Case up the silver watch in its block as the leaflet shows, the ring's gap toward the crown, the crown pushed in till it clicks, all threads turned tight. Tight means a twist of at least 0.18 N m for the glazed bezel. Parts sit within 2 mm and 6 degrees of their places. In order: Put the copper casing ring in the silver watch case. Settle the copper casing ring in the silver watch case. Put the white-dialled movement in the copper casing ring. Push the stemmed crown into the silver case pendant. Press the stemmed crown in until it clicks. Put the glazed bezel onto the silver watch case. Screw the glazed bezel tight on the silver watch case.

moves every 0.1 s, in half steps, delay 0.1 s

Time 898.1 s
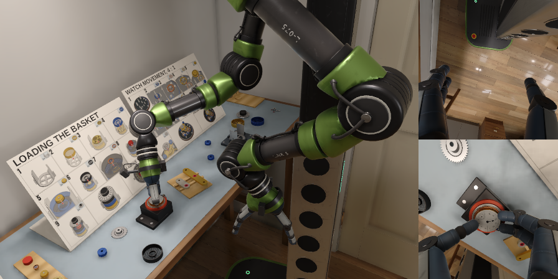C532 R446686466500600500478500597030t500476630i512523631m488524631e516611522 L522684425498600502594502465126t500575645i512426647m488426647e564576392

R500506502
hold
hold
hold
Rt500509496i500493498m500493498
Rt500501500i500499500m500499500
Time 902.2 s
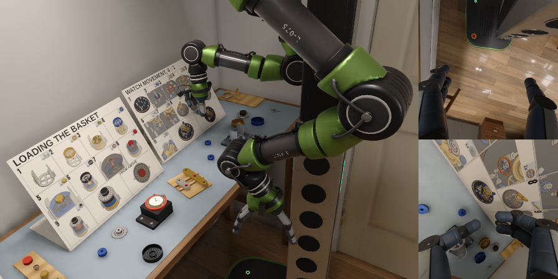C532 R476662565478588542457452577022t500480630i512519631m488519630e563613530 L522684425498600502594502465126t500575645i512426647m488426647e564576392

R598502649555492468500
R596504649548492463500
R592506651542492459500
R588508654536490458500
R583510658528488459500
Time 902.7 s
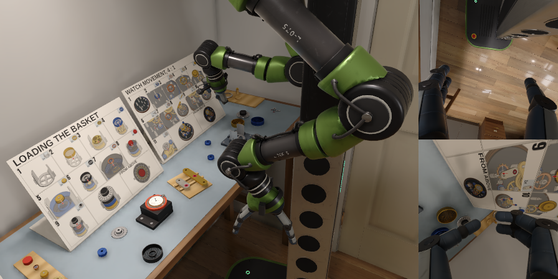C532 R495662596491572569442440555022t500480630i512519631m488519630e564612523 L522684425498600502594502465126t500575645i512426647m488426647e564576392

R575512663520484462500
R570516668514484464500
R562518670507482469500
R556520673501480472500
R552526674496480476500
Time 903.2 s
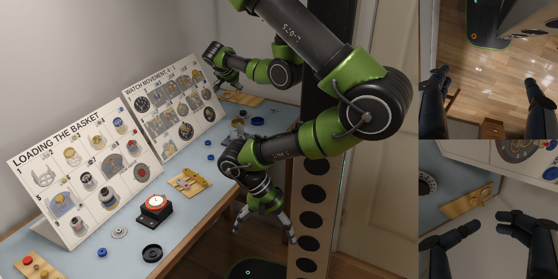C532 R510665628499563578423450540022t500480630i512519631m488519630e551614526 L522684425498600502594502465126t500575645i512426647m488426647e564576392

R548532670492480481500
R544544654490482485500
R538554629487484489500
R528556592487488491500
R516548557489492495500
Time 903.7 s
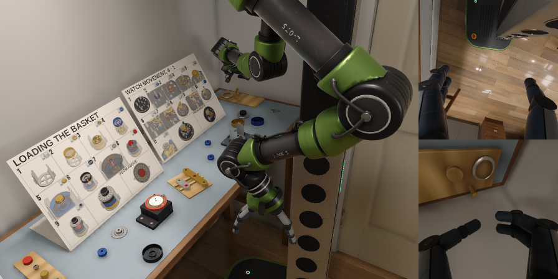C532 R519672660497567574413461531022t500480630i512519631m488519630e539615546 L522684425498600502594502465126t500575645i512426647m488426647e564576392

R509532527
hold
hold
hold
hold
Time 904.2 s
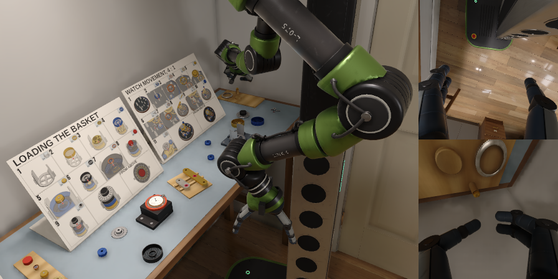C532 R521679667496570571411465530022t500480630i512519631m488519630e536614554 L522684425498600502594502465126t500575645i512426647m488426647e564576392

hold
hold
R498498498
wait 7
R500510498
R500520498
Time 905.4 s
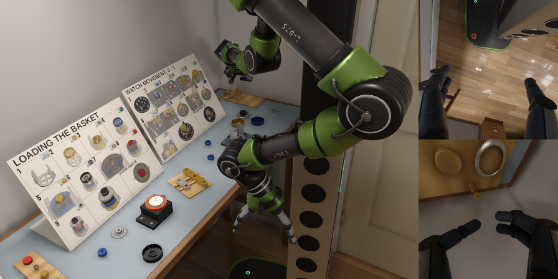C532 R521679667496570571411465530022t500480630i512519631m488519630e536614554 L522684425498600502594502465126t500575645i512426647m488426647e564576392

R500536498
R500546498
R500546498
R500540498
R500534498
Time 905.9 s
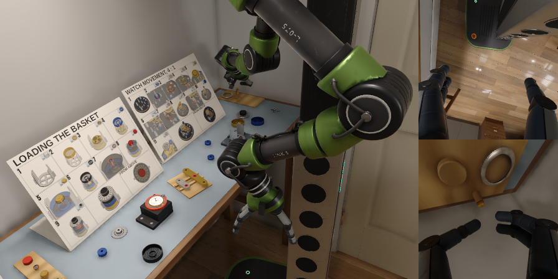C532 R521685667496570571411465530022t500480630i512519631m488519630e536613556 L522684425498600502594502465126t500575645i512426647m488426647e564576392

R500530498
R500524498
R500518500
R500510500
hold
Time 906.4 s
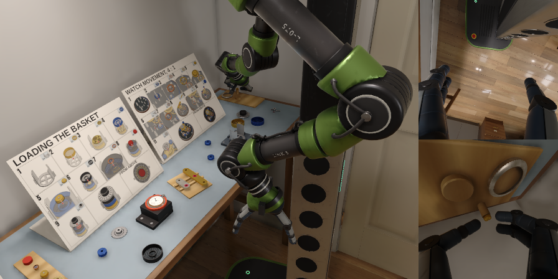C532 R521691667496570571411465530022t500480630i512519631m488519630e535613558 L522684425498600502594502465126t500575645i512426647m488426647e564576392

hold
R500500498
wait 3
Rt500504500i500496500m500496500
Rt500505500i500495500m500495500
Rt500505500i500495500m500495500
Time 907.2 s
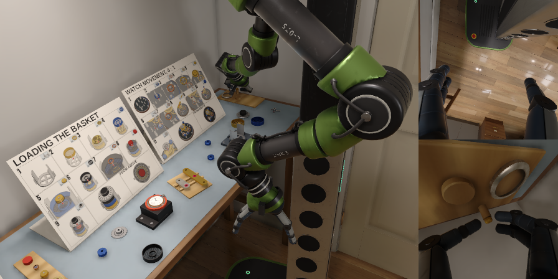C532 R521692667496570571411465530019t500482630i512517631m488517631e535612558 L522684425498600502594502465126t500575645i512426647m488426647e564576392

Rt500505500i500495500m500495500
Rt500505500i500495500m500495500
Rt500505500i500495500m500495500
Ri500500499m500495500
Rt500500499i500500499m500495500
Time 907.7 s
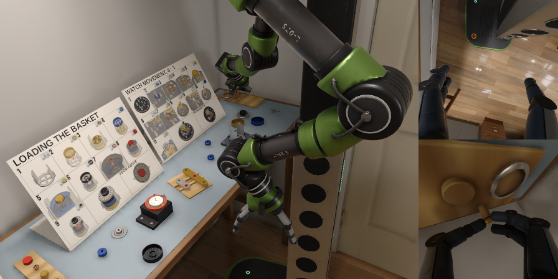C532 R521692667496570571411465530005t500488630i512512631m488510631e535612558 L522684425498600502594502465126t500575645i512426647m488426647e564576392

Rt500499499m500495500
Rt500503498i500497499m500499499
Rt500508497i500495498m500498498
Rt500511494i500492496m500496496
hold
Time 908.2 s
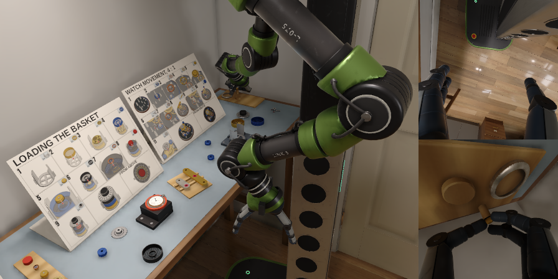C532 R521692667496570571411465530001t500491629i512512631m488505629e535613558 L522684425498600502594502465126t500575645i512426647m488426647e564576392

Ri500490495
Rt500505497i500491496m500499500
Rt500503499i500493497m500502501
Rt500502500i500494498m500502502
hold
hold
